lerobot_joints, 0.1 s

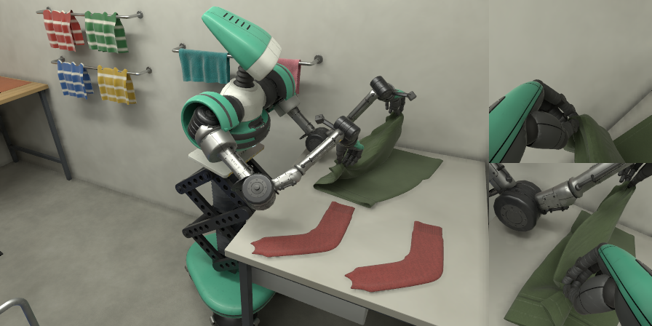R joints 70 19 -51 100 84 -86 -12, 429 68 313, -23 4 -97, 10 100 2, 0, tips 15 47 121, 20 58 126, 4 55 125, -13 51 122, -28 54 109. L joints 52 2 4 106 -62 -110 35, 524 413 391, 4 33 -94, -13 -93 -34, 0, tips 18 -49 121, 21 -60 126, 4 -50 124, -13 -49 122, -28 -51 110. Torso joints 181. Base. Camera 809 -1055 976, -50 71 -50, 83 56 -4
{"right_j1.pos": 69.6, "right_j2.pos": 18.8, "right_j3.pos": -50.8, "right_j4.pos": 99.6, "right_j5.pos": 84.5, "right_j6.pos": -86.0, "right_j7.pos": -12.4, "right_grip.pos": 0, "right_thumb_x.pos": 14.9, "right_thumb_y.pos": 47.3, "right_thumb_z.pos": 121.0, "right_index_x.pos": 20.0, "right_index_y.pos": 58.5, "right_index_z.pos": 125.6, "right_middle_x.pos": 3.5, "right_middle_y.pos": 55.5, "right_middle_z.pos": 124.7, "right_ring_x.pos": -12.6, "right_ring_y.pos": 51.3, "right_ring_z.pos": 121.6, "right_little_x.pos": -28.0, "right_little_y.pos": 53.7, "right_little_z.pos": 109.4, "left_j1.pos": 52.0, "left_j2.pos": 1.8, "left_j3.pos": 3.9, "left_j4.pos": 105.7, "left_j5.pos": -61.8, "left_j6.pos": -110.2, "left_j7.pos": 35.2, "left_grip.pos": 0, "left_thumb_x.pos": 18.1, "left_thumb_y.pos": -49.1, "left_thumb_z.pos": 121.1, "left_index_x.pos": 21.1, "left_index_y.pos": -60.1, "left_index_z.pos": 126.2, "left_middle_x.pos": 3.7, "left_middle_y.pos": -49.9, "left_middle_z.pos": 123.9, "left_ring_x.pos": -12.6, "left_ring_y.pos": -49.2, "left_ring_z.pos": 121.8, "left_little_x.pos": -27.5, "left_little_y.pos": -51.3, "left_little_z.pos": 109.6, "t1.pos": 181.0, "forward.pos": 0.0, "left.pos": 0.0, "turn_left.pos": 0.0}

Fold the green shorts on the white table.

{"right_j1.pos": 69.6, "right_j2.pos": 18.0, "right_j3.pos": -51.0, "right_j4.pos": 96.0, "right_j5.pos": 85.2, "right_j6.pos": -86.1, "right_j7.pos": -14.4, "right_grip.pos": 0, "right_thumb_x.pos": 21.3, "right_thumb_y.pos": 79.7, "right_thumb_z.pos": 99.9, "right_index_x.pos": 19.6, "right_index_y.pos": 33.4, "right_index_z.pos": 114.2, "right_middle_x.pos": 4.3, "right_middle_y.pos": 44.7, "right_middle_z.pos": 118.9, "right_ring_x.pos": -12.4, "right_ring_y.pos": 51.8, "right_ring_z.pos": 121.9, "right_little_x.pos": -27.9, "right_little_y.pos": 53.7, "right_little_z.pos": 109.4, "left_j1.pos": 52.4, "left_j2.pos": 0.9, "left_j3.pos": 5.1, "left_j4.pos": 102.4, "left_j5.pos": -60.6, "left_j6.pos": -108.7, "left_j7.pos": 38.0, "left_grip.pos": 0, "left_thumb_x.pos": 21.7, "left_thumb_y.pos": -80.9, "left_thumb_z.pos": 99.8, "left_index_x.pos": 19.7, "left_index_y.pos": -32.3, "left_index_z.pos": 112.9, "left_middle_x.pos": 5.2, "left_middle_y.pos": -41.9, "left_middle_z.pos": 118.8, "left_ring_x.pos": -12.6, "left_ring_y.pos": -49.1, "left_ring_z.pos": 121.8, "left_little_x.pos": -27.6, "left_little_y.pos": -51.2, "left_little_z.pos": 109.6, "t1.pos": 181.0, "forward.pos": 0.1, "left.pos": 0.0, "turn_left.pos": 0.0}
